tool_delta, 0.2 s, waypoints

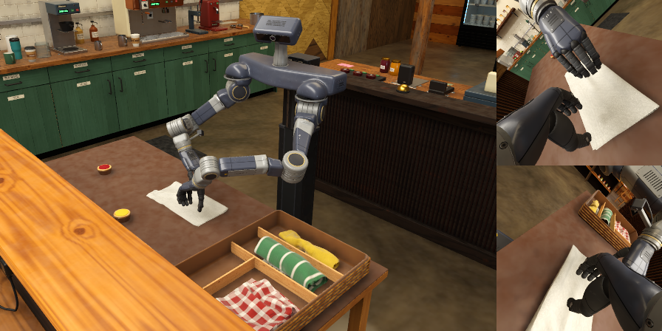R -212 877 1624, -7 100 2, 69 6 -72, 50, tips 15 14 124, 21 79 125, 4 79 125, -12 80 122, -27 82 109. L -203 897 1474, -3 100 -1, 67 2 -74, 50, tips 15 -14 124, 21 -79 125, 4 -79 125, -13 -79 122, -27 -82 109. Base. Camera 964, 0 44 90, 100 0 0

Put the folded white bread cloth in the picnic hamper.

R507541508496500501501t500499500i500500500m500501500r500500500l500500501 L500500500t500500500i500500500m500500500r500500500l500500500 B500500500
